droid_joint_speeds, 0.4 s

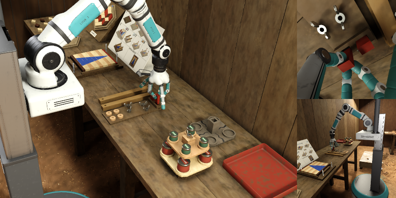R joints -8 49 99 0 32 6, 598 78 868, 1 0 -100, 100 4 1, 12, tips 0 -14 146, 105 -34 135, 8 12 146, -7 12 146, -106 -35 135. Torso joints 772. Base. Camera -169 -1157 1827, 42 72 -56, 88 -47 5

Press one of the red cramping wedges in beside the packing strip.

[-0.13, -0.44, 0.16, -0.02, 0.28, 0.01, 1.00, 0.000, 0.000, 0.000, -0.019, 0.006, 0.011, 0.000, 0.000, 0.000, -0.001, -0.003, -0.002, 0.017, 0.005, 0.012, 0.000, 0.000, 0.000, 0.000]
